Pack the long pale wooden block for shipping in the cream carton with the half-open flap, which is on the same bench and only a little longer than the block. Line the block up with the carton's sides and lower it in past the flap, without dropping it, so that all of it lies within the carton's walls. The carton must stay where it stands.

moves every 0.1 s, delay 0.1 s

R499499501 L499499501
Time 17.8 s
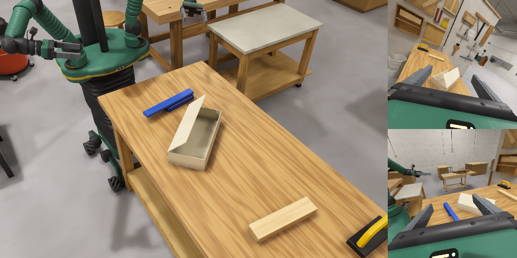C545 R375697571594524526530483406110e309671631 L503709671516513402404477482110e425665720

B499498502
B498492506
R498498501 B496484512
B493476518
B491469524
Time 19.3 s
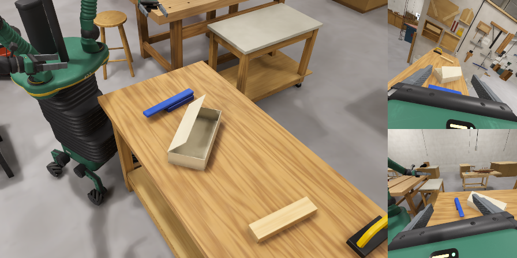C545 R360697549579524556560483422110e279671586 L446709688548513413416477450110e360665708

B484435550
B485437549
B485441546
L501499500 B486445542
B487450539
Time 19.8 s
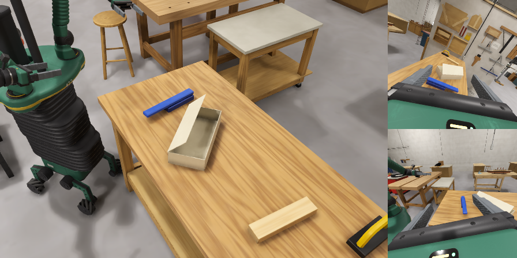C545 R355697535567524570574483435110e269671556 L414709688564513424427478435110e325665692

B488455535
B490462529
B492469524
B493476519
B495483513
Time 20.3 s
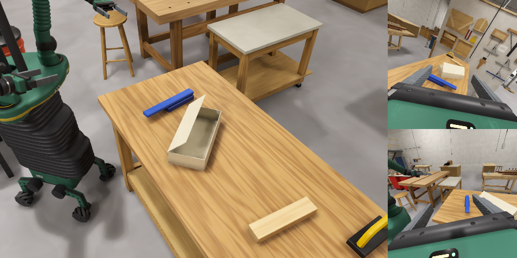C545 R354697526559524577581483444110e265671536 L394709685572513432435478427110e304665678

B498492507
B500497502
B502496501
B506492503
B509487506
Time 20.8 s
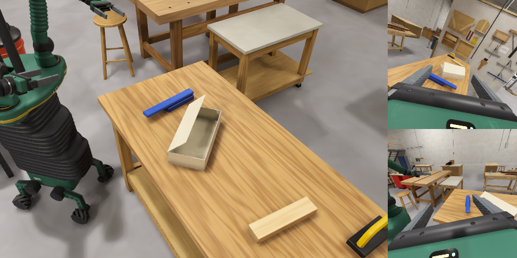C545 R355697526557525578582483446110e265671532 L392709685574513433437477426110e301665675

B511482508
B514477509
R498500495 B517474511
B519470513
B522467514
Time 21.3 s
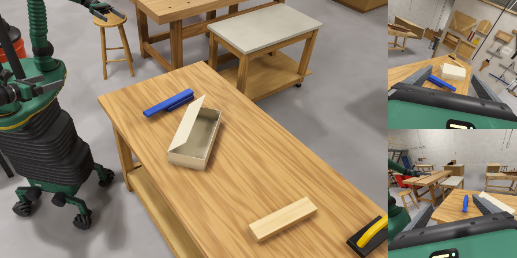C545 R362697515554524581584483449110e272671519 L394709675576513436440477424110e302665663

B525463516
B527459518
B528456520
B530453521
B533450521
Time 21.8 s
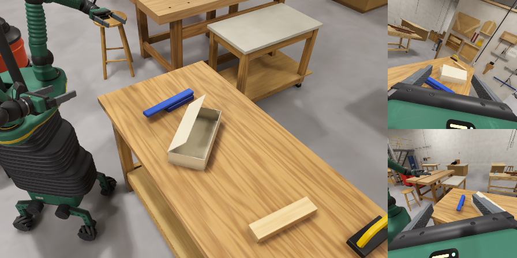C545 R378697497548525584587483455110e287671495 L399709659580513441445477420110e308665641

B535448522
B536446524
B537444525
B538443525
B538442526
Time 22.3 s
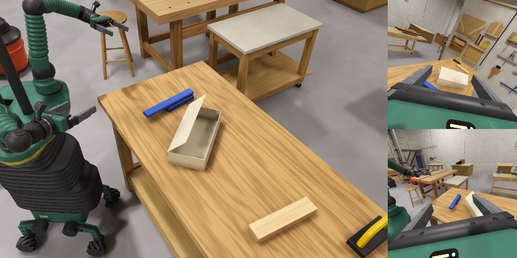C545 R402697474540524588591483463110e311671465 L407709637585513449453477415110e318665612

B539440526
B540440526
B540440526
B540440526
B540440526
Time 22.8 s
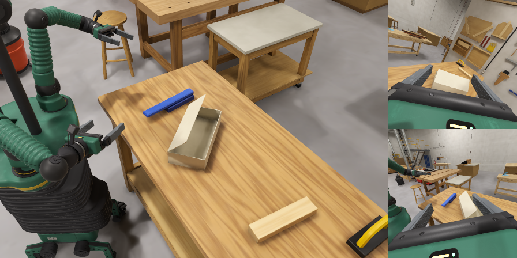C545 R430697451531524592595483472110e340671433 L419709614590513458461477411110e333665580

B539441526
B538442526
B537443525
B536445524
B535448523
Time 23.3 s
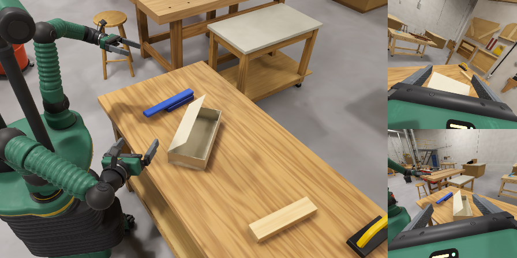C545 R459697431522524595597483482110e372671405 L432709593594513467471477407110e350665550

B534450522
B532452521
B529455520
B527458518
B525461517
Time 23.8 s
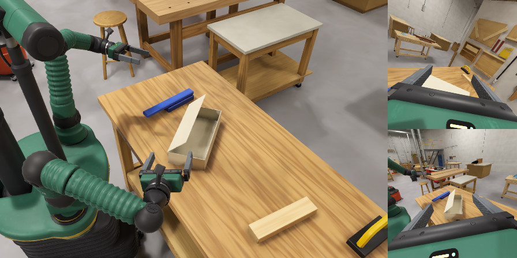C545 R486697418514524596598484490110e401671384 L445709576596513475478477405110e367665527

B523465515
B520469513
B517473512
B515477510
B513481508
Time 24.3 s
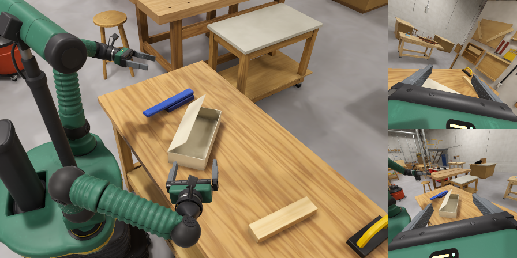C545 R503697410509524597599484495110e422671371 L454709566597513480484477404110e379665512

B509485507
B506490505
B504494502
hold
hold
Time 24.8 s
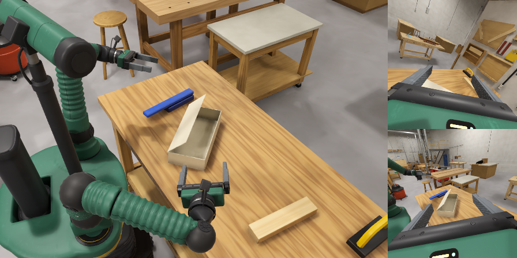C545 R509697407507524597599483497110e430671366 L457709562598513482485477404110e384665506

hold
hold
hold
hold
hold
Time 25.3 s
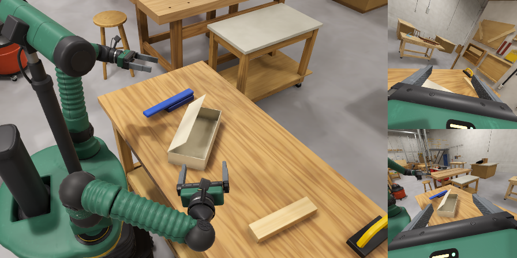C545 R509697408507524597599483497110e430671366 L457709563598513482485477404110e384665506

hold
R505505501499503501500
R514514502498507503500
R522522504497511504500
R527527504496514505500
R530530505495516506500
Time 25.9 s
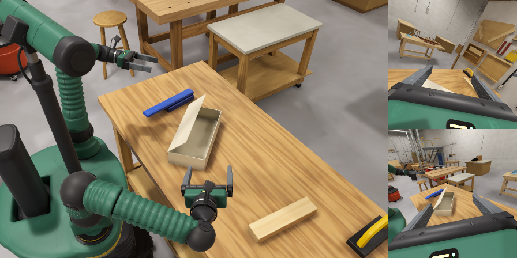C545 R515703409515527595598487488110e431671366 L457709563598513482485477404110e384665506

R531531504494517506500
R531531504494517506500
R531531504494517505500
R531531504494517505500
R531531503494518506500
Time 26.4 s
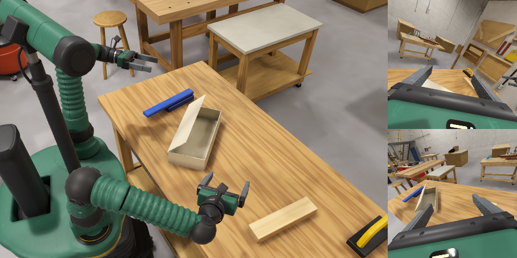C545 R531720412537538585592495462110e433670369 L457709563598513482485477404110e384665506

R531532502495518506500
R531532503495517506500
R531532502494517506500
R530532502494518506500
R530533503494518506500
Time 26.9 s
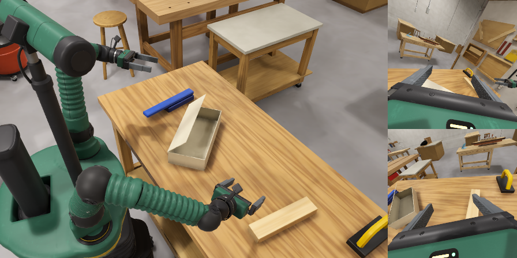C545 R549738414555550567577500436110e440672371 L457709563598513482485477404110e384665506

R531535503494517506500
R531538504495516505500
R529541504495515505500
R526543504496513504500
R523543505497510502500
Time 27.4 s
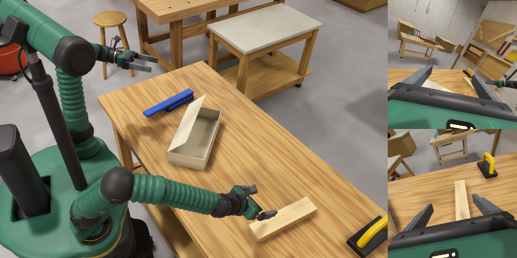C545 R565758416565562544556501417110e453678375 L457709563598513482485477404110e384665506

R518543505498506501500
R513540505
R508532504
R506520502
R502509501
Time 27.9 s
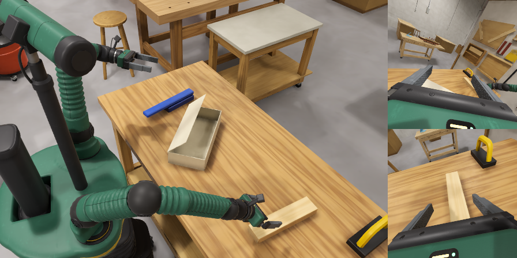C545 R574780419567565536548500412110e468691372 L457709563598513482485477404110e384665506

hold
hold
hold
R499499500
hold
R499498500
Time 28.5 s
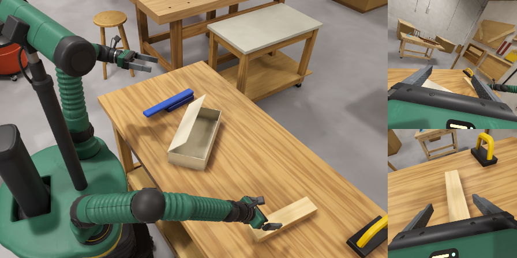C545 R575783419567565536548500412110e470694370 L457709563598513482485477404110e384665506

hold
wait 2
R506504502500500500497
R514511505500500500492
R522519508500501500500
R527523509500501500496
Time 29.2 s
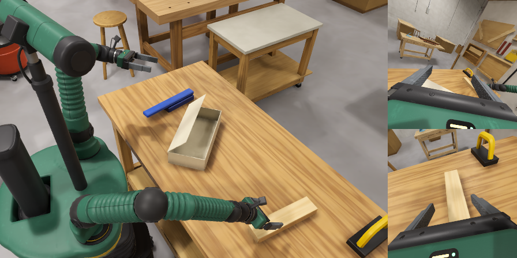C545 R578785421567565537548500412102e473696373 L456709563598513482485477404110e384665506

R528525510500501499500
R525524510
R519522508
R514518506500501500500
R510514504
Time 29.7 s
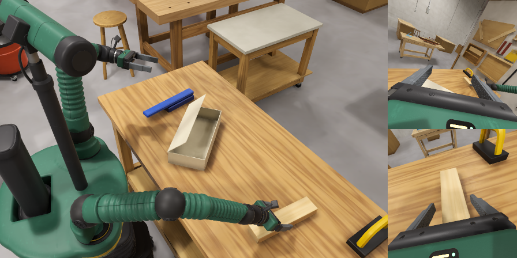C545 R591799426567565536547500412098e483710382 L457709563598513482485477404110e384665506

R507510504
R504505502
hold
hold
R499498500500500499460
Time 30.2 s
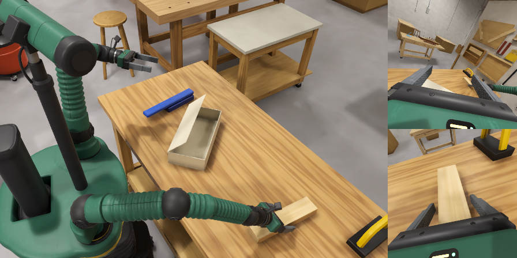C545 R595804428567565536547500411098e486716386 L457709563598513482485477404110e384665506

R499498500500500499460
R499499499500500500460
R499499499500500500460
R498498500500500500460
R498498500500500500490
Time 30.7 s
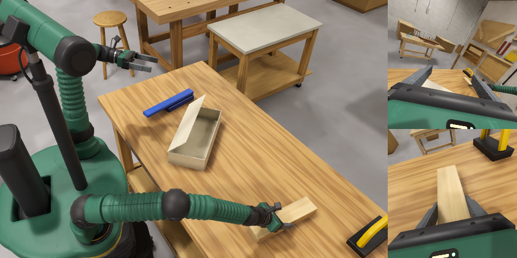C545 R595804427568565535546500411070e486716386 L457709563598513482485477404110e384665506

R498498500500500500490
R498498500500500500490
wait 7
R499497499
hold
hold
R498485499
R498471500
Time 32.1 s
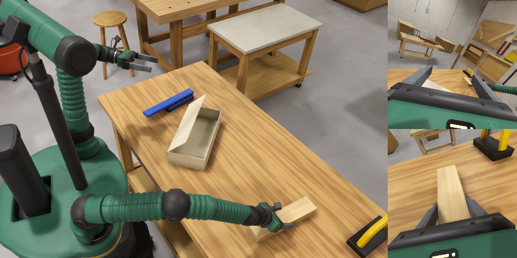C545 R595804428568565535547500411070e486716386 L457709563598513482485477404110e384665506

R498456502
R496447504500499500500
R492444510501498501500
R489448518502496501500
R484456528503494502500
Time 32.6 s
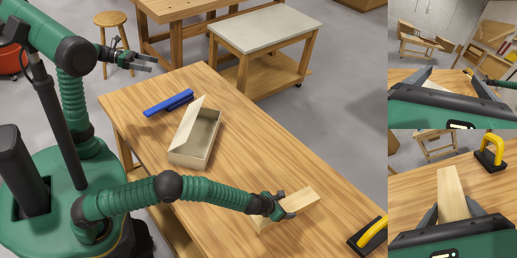C545 R594784429566566537548501412070e480701394 L457709563598513482485477404110e384665506

R480463536503493504500
R476472544504491505500e491488513
R473480549505490505500
R471485551505490505500
R470486551505489505500
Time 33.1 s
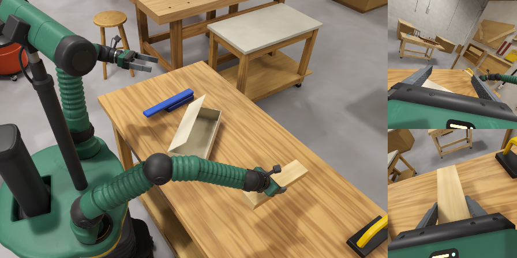C545 R583768449555568549559511420070e474693402 L457709563598513482485477404110e384665506

R470487551505489505500
R470488551506489506500
R470488551506489506500
R470488549505489506500
R470487549505490505500
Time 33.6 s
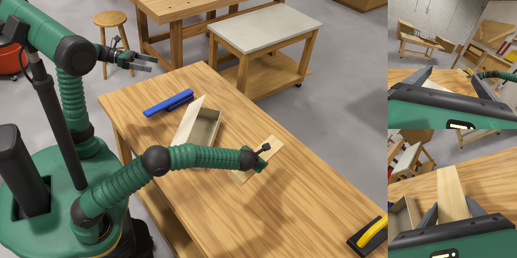C545 R567763477536568564571525435070e472692409 L457709563598513482485477404110e384665506

R470487549506490505500
R470487549506489505500
R470487548505489506500
R471487548506490506500
R470487548506490505500
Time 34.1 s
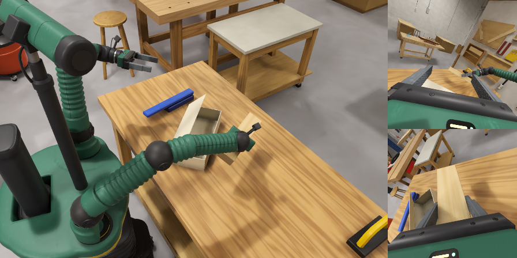C545 R552758504515565575579538452070e473697417 L457709563598513482485477404110e384665506

R470488548506490505500
R469489547506490506500
R469495544505491505500
R469503539505492504500
R470514527504495503500
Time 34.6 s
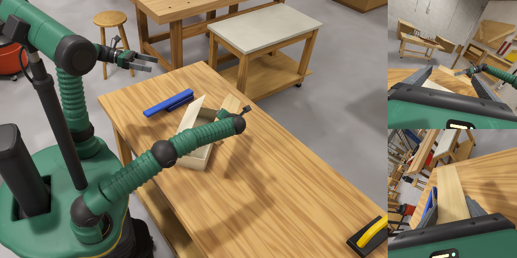C545 R536755530493558581582550471070e475709430 L457709563598513482485477404110e384665506

R474523515502497502500
R480522505
R486517500
R492508498
hold
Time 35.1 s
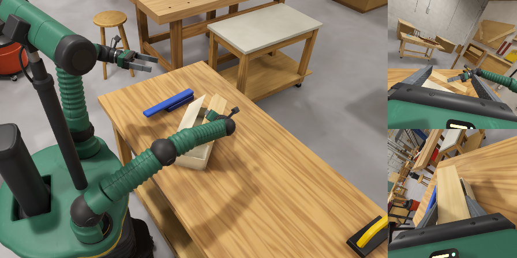C545 R524766539487555582582553477070e474710433 L457709563598513482485477404110e384665505

hold
hold
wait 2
R499497497501500500500
hold
R499496497
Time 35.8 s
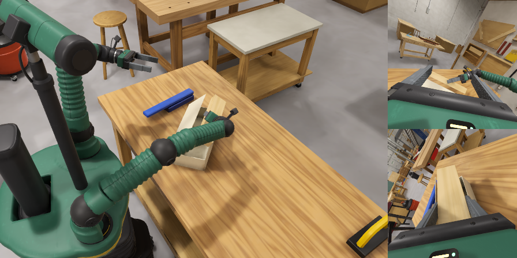C545 R523767539487555582582553477070e474710432 L457709563598513482485477404110e384665506

hold
hold
R493506500
R488516502501501500500
R485523502
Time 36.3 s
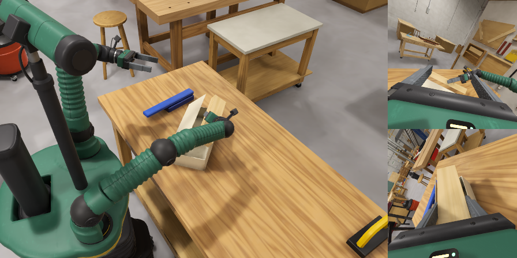C545 R523768539487555582582553477070e474710432 L457709563598513482485477404110e384665506

R484523502
R483522502
R483521502
R484520502
R484519502
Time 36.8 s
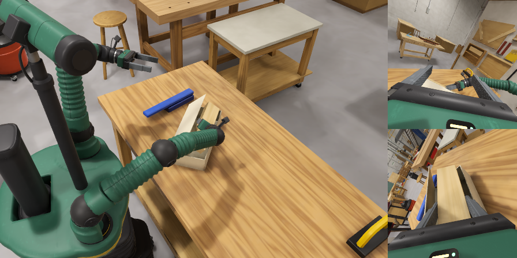C545 R515782541488555583581553477070e475711432 L457709563598513482485477404110e384665506

R484518502
R485517502
R487514501
R489511500
R490510500501500500500
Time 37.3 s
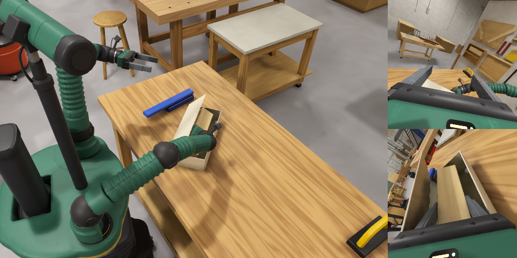C545 R507793543488555583582553477070e476714432 L457709563598513482485477404110e384665506

R491509500
R491508500
R491507501
hold
R497499499
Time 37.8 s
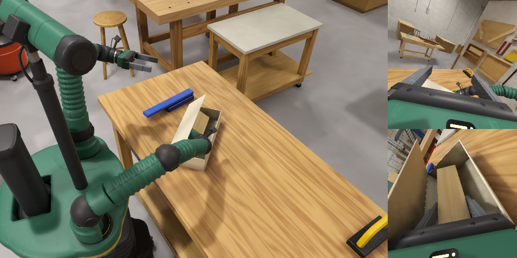C545 R503799545488554583582553477070e478717432 L457709563598513482485477404110e384665506

hold
hold
R499497498501500500509
hold
R499498498500500500510
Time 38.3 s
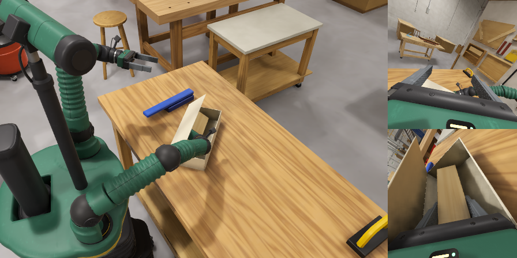C545 R503800545488554583582553477070e478717432 L457709563598513482485477404110e384665506

hold
hold
hold
hold
R499498499500500500492
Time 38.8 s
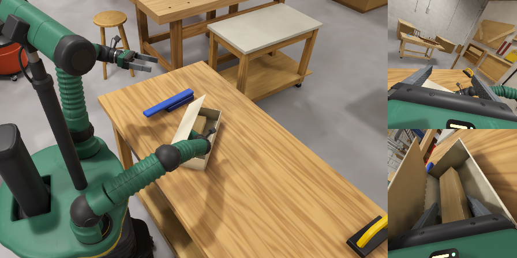C545 R503799544488555583582553477080e478717432 L457709563598513482485477404110e384665506

R499498499
hold
R499498499500500500504
hold
R499498499501500500505
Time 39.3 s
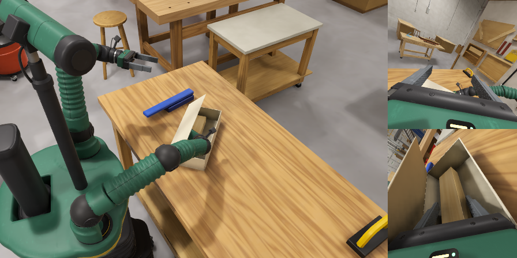C545 R503799545488555583582553477076e477717432 L457709563598513482485477404110e384665506

hold
R500497498
R504491497
R509483496
R512477495500499499500
